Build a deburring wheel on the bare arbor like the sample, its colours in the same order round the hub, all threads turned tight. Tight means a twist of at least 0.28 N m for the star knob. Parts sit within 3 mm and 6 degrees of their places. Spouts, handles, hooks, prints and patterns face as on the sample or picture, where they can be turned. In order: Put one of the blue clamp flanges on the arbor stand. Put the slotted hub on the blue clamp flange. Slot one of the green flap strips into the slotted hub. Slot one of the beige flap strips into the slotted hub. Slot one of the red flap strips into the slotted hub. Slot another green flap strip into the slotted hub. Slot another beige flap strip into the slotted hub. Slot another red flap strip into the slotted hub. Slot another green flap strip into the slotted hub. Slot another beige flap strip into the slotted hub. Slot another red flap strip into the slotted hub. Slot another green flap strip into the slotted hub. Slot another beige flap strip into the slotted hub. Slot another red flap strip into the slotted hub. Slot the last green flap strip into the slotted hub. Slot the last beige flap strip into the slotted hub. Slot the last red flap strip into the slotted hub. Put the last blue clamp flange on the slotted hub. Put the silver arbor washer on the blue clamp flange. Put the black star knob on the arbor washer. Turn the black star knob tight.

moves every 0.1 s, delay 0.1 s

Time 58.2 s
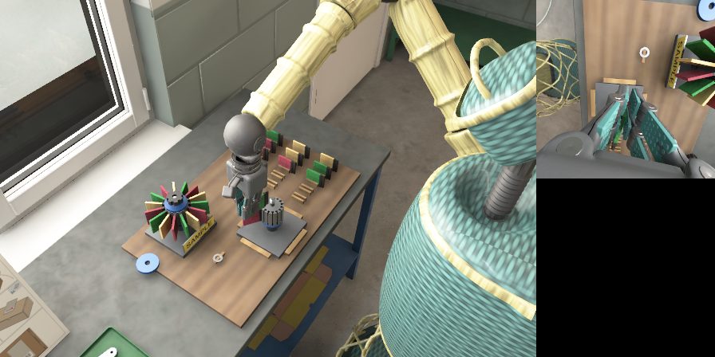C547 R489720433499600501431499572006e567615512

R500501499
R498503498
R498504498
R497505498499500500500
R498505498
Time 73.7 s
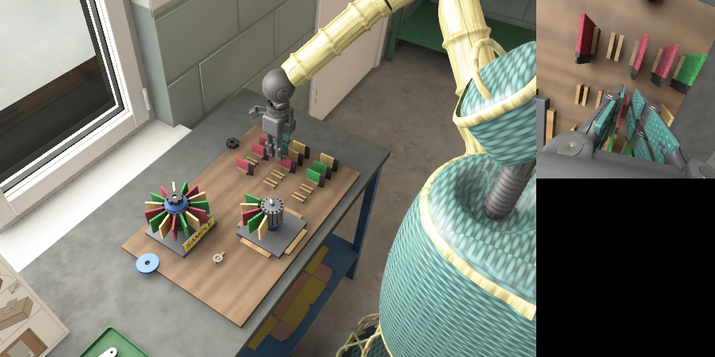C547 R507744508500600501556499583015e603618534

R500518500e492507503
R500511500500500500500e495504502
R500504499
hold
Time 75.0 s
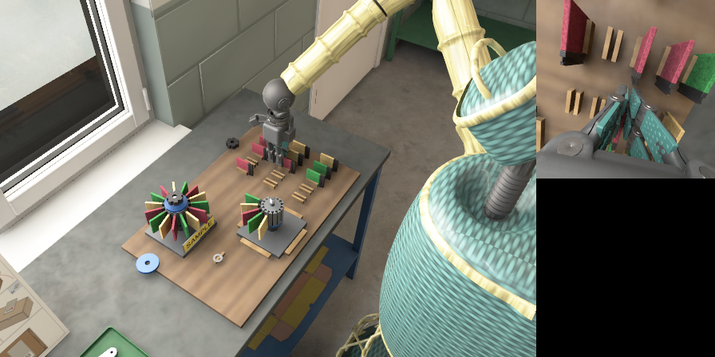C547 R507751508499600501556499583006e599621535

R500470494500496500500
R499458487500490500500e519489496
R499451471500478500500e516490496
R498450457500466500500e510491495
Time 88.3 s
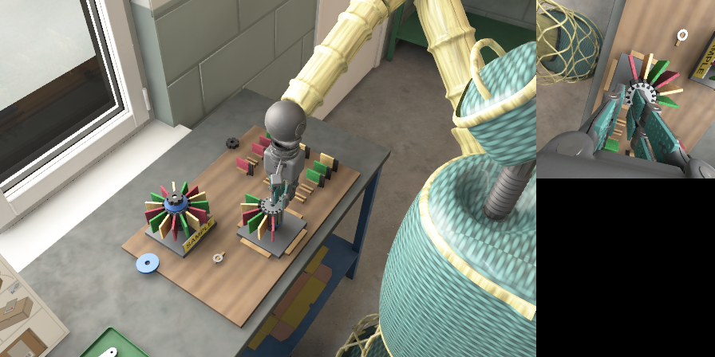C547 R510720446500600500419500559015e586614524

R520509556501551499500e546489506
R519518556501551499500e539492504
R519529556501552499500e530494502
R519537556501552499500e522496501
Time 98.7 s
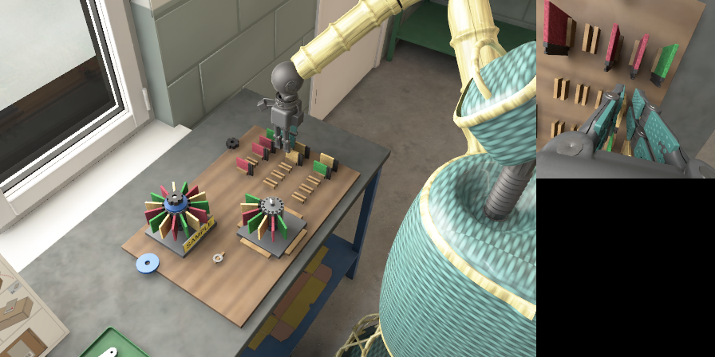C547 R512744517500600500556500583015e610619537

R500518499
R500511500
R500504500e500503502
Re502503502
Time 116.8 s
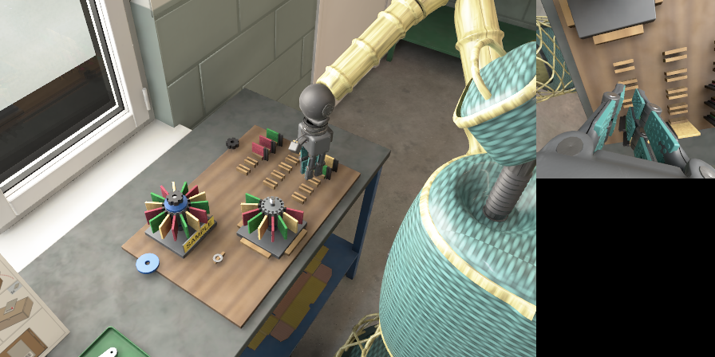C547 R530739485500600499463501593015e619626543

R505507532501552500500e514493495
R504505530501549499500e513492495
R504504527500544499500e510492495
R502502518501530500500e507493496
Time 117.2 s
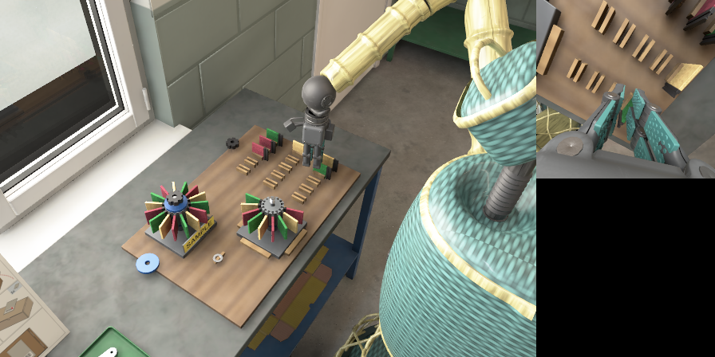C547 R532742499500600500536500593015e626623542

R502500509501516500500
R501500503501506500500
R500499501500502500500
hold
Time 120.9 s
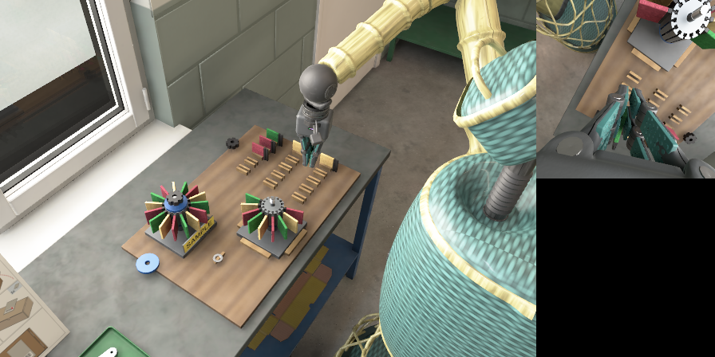C547 R528719475499600502402499519006e622627544

R495500473500444499500e475512504
R494500473499444500500e474512503
R495500473499444500500e473511501
R495500473500444500500e472512501
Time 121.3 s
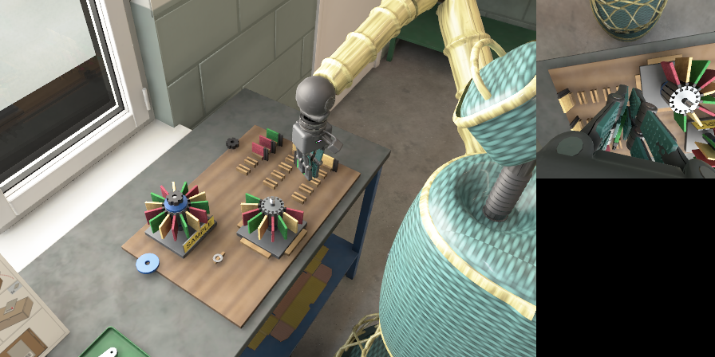C547 R525719464499600501420500440006e610632546

R495501473500444500500e470513500
R495501475500447499500e471513500
R495500478500452499500e474512499
R496500484500466500500e482509499
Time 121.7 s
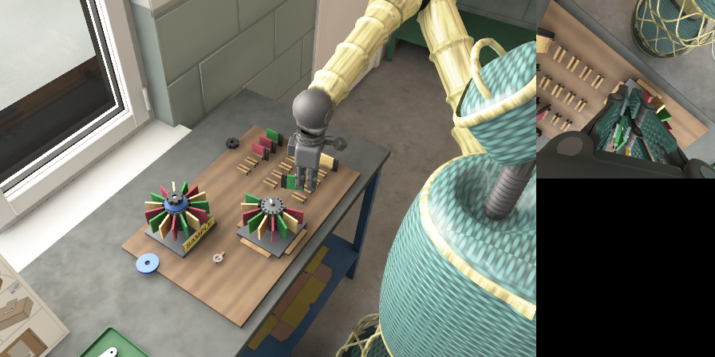C547 R524719453499600502487502401006e598636545

R498500491499481500500
R500502496499492500500
R500503499
hold
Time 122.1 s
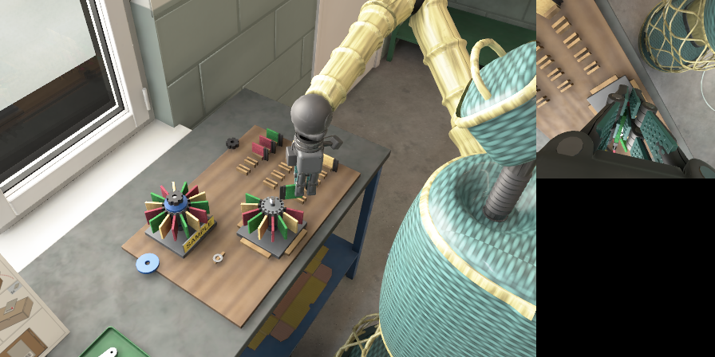C547 R523720449499600501513501401006e593639545

hold
R500500500
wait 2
R501502499501501500500
R502504499501502499500
R503505499501503499500
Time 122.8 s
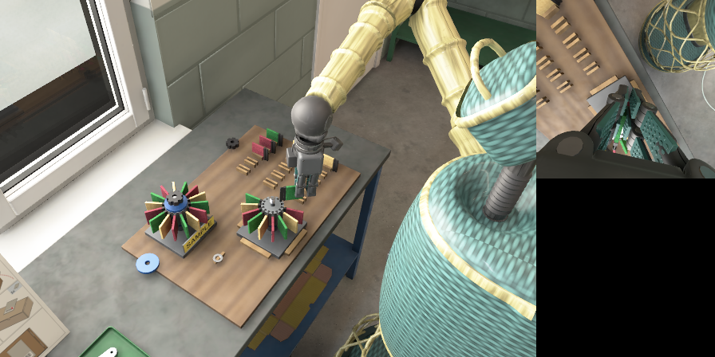C547 R523721449499600502512502401006e592639545

R503505500501503500500
R502505500500502500500
R501506500
R500506500
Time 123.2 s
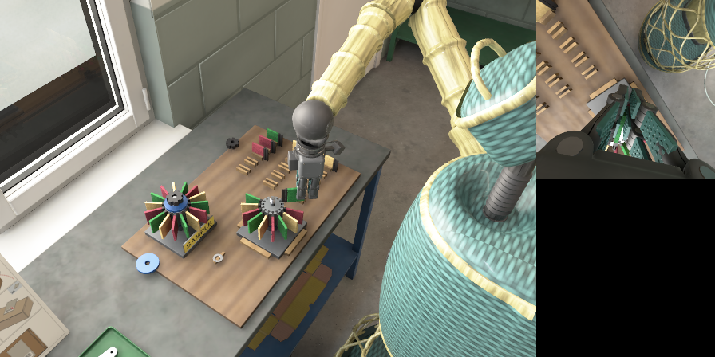C547 R524723449500600502509502400006e592639545

R500506499
R500505499
R500503499
hold
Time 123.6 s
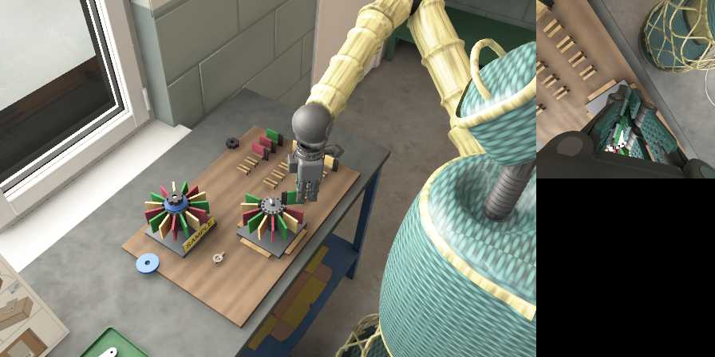C547 R524725449500600502509502400006e591640545

hold
R500505500
R500511500
R500517500e492510503
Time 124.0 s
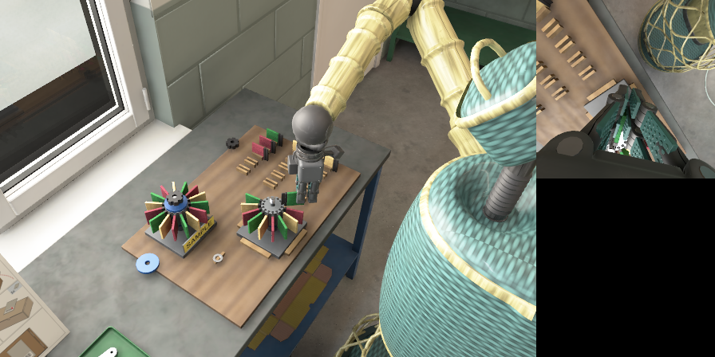C547 R524727449500600502509502400006e590640545

R500520500e491512503
R500519500500499500500e493510502
R500514500e495507501
R500508500
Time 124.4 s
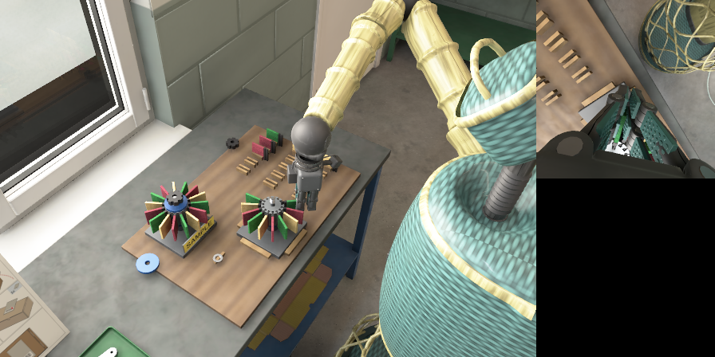C547 R524735449500600502510502400006e587644546

R500504500500500500510
R500501500500500500505
hold
hold
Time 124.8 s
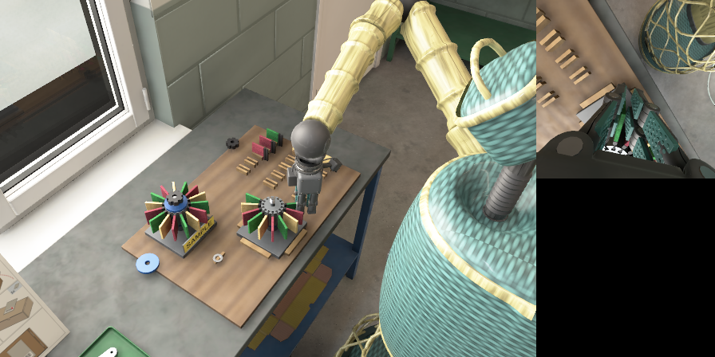C547 R524737449500600502510502400011e586645546

hold
hold
R500494500
R500487500
R500479500500502500500
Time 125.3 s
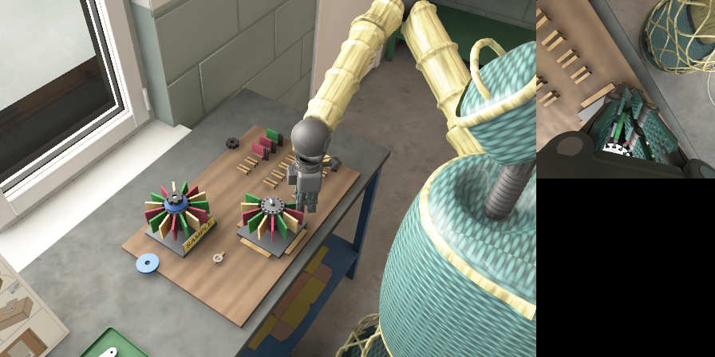C547 R524735449500600502510502400011e587645546

R500475502500505500500e512489499
R502481509500517500500e517491501
R504492517500530500500e522492503
R506499523500541501500e527492503
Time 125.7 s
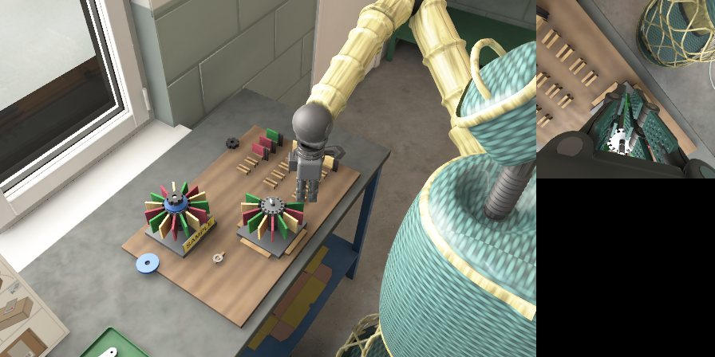C547 R525726452500600502492502400011e592640546

R506500527500548501504e532492505
R507501528500552500500e532493504
R507502529500553500500e530494503
R507504529501553500500e529495503
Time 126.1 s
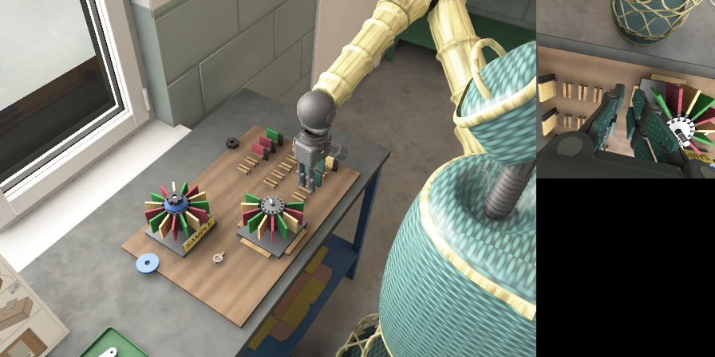C547 R527727464500600501428501431015e605637548

R507505528501552500500e527495502
R507508528500552500500e526497502
R506510529500553501500e525498501
R507513529501553500500e522499501
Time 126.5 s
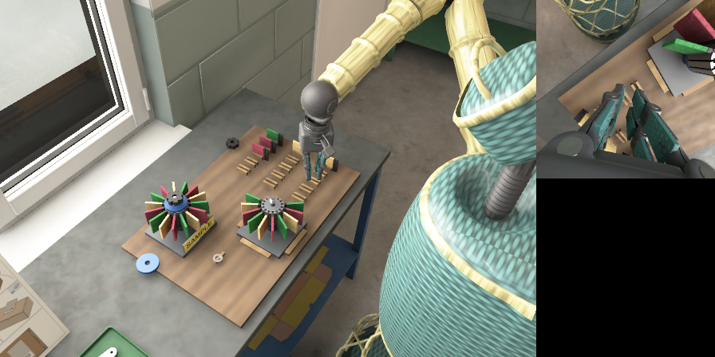C547 R530730476500600500400500502015e618636549

R507513528501552500500e520500501
R507514528501552500500e520500501
R507514529500552500500e519500501
R507513529500553500500e518501500
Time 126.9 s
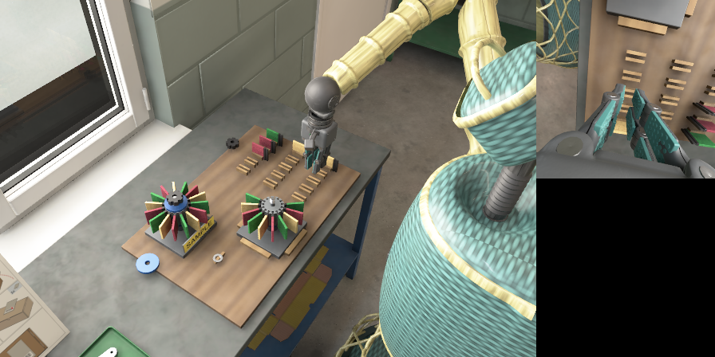C547 R533736489500600501430499572015e627636550

R507511528500553500500e517500499
R507510528501553500500e517500499
R506507528501552499500e516499499
R506505527500548499500e515499498
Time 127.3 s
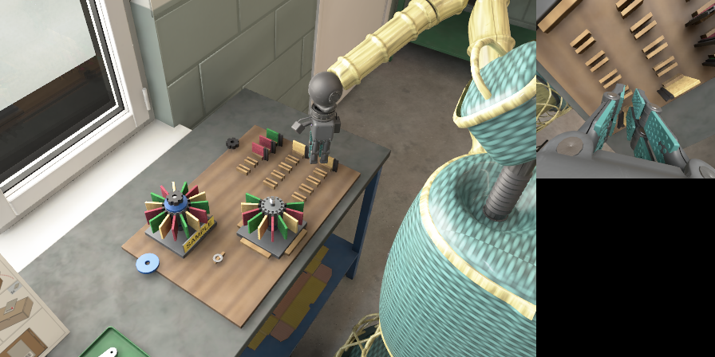C547 R536741502500600500501500600015e636637550

R505503524500543500500e514498498
R504502516501530500500e509498498
R502501508501517500500
R500500503500507499500
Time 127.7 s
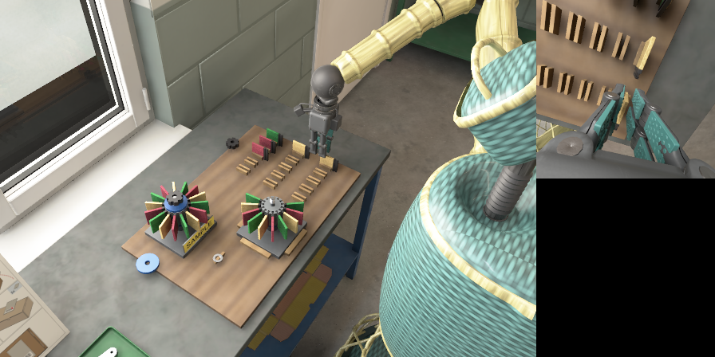C547 R538742511500600500553500585015e641637550

hold
R500500499500500500500
R500500499
hold
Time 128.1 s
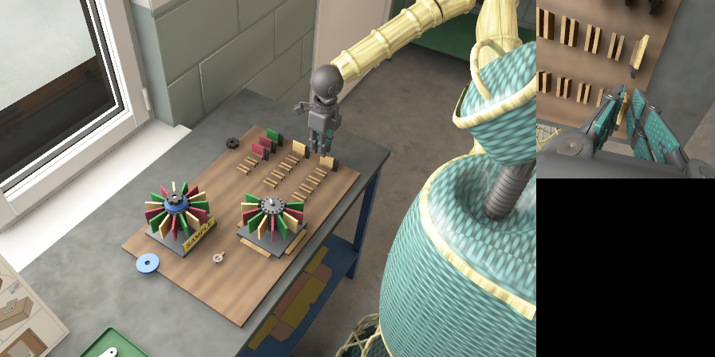C547 R538742511500600500556500583015e642636550

R500503500501500500500
R500507499
R500515499501500501500
R500520500
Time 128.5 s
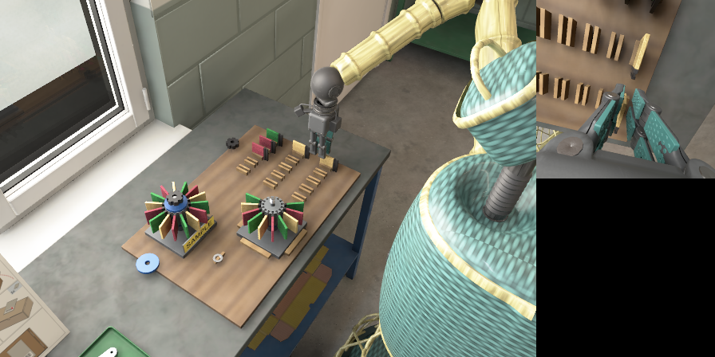C547 R538744511500600501556500583015e641636550

R500518500e493508505
R500511500
hold
R500501499
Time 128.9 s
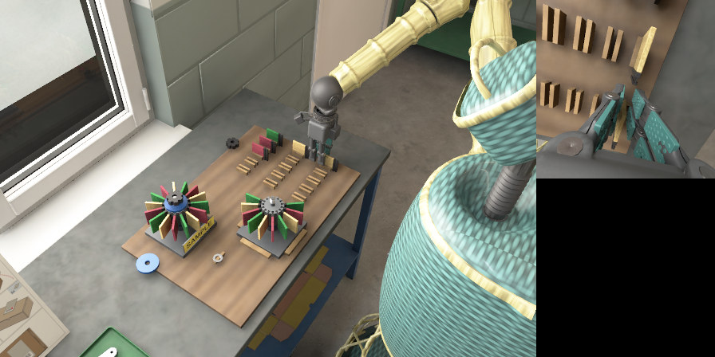C547 R538751511499600501556500583015e638639551

R499500499500500500485
hold
R500499500
hold
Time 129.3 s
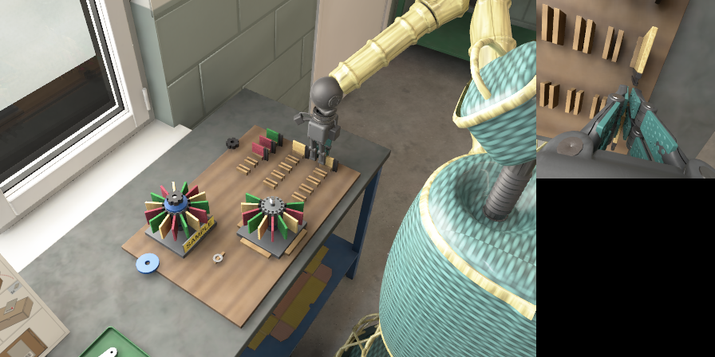C547 R538751511499600501556500583006e638639551

hold
hold
R500493499
R499483499500499500500
R498467496500492500500e510491494
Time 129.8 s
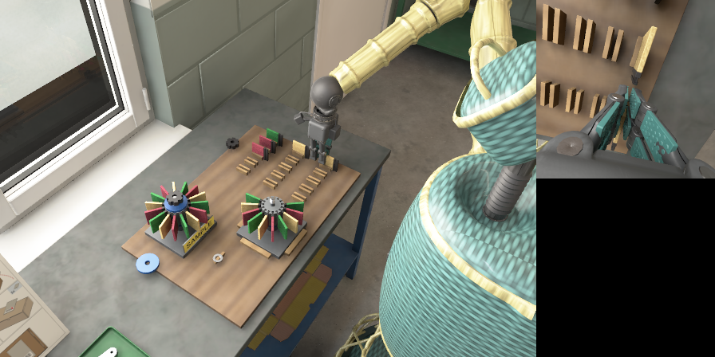C547 R538750511499600501556500583006e638638551

R497455492501482500500e512490493
R495448485501467500500e509490493
R493449480500454499500e502492495
R491459477500447499500e495495498
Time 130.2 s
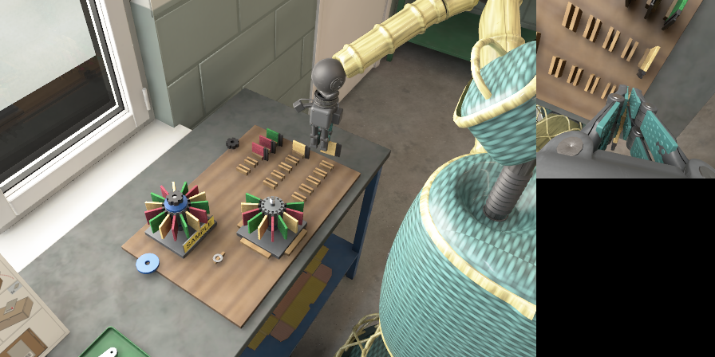C547 R537732508498600502532499595006e643634548

R491471476500445499500e489499500
R492485475500444499500e484503503
R492495475500444499500e480506505
R491500476500444500500e478506505
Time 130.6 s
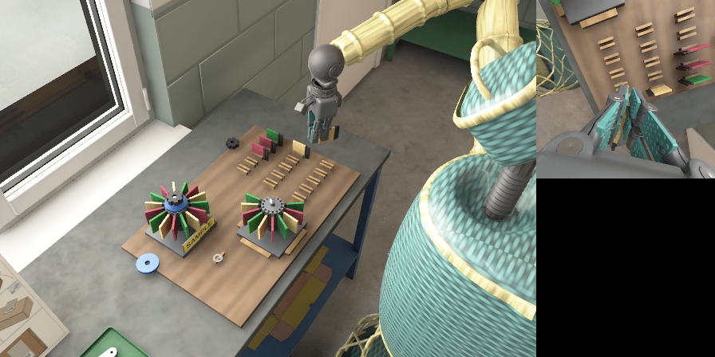C547 R534719497499600502454498589006e639633548

R491501476500445500500e478507505
R492501476500445500500e478507504
R492501476500445499500e477507504
R492500476499444499500e476508503
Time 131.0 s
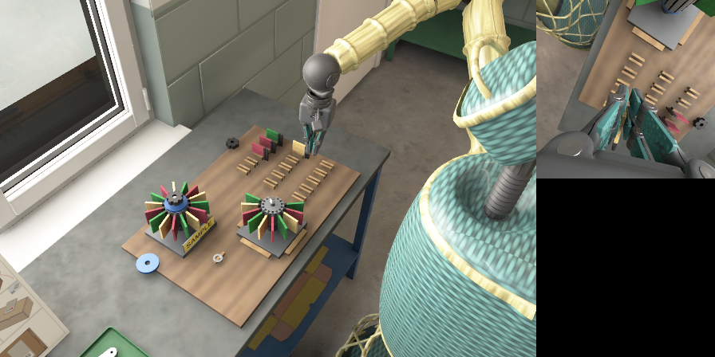C547 R530719487499600502404499526006e630635550

R491500475499444500500e476508503
R491500475500444500500e475508503
R492499476500445500500e474508501
R492500476500445499500e474509502
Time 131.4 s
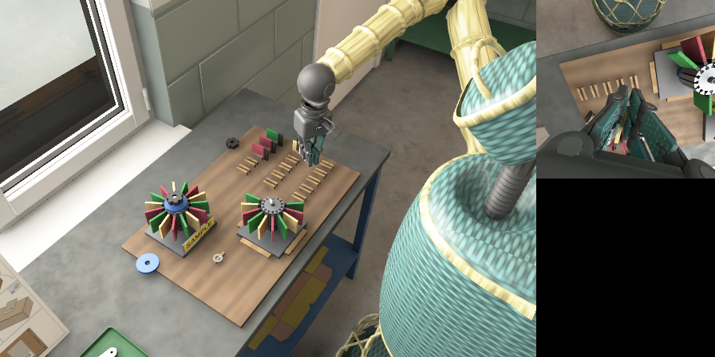C547 R526719476499600502415500447006e619638551

R492500476500445500500e473510501
R491500476500445500500e473510500
R491500477500445499500e473510500
R492500477500447499500e473510499
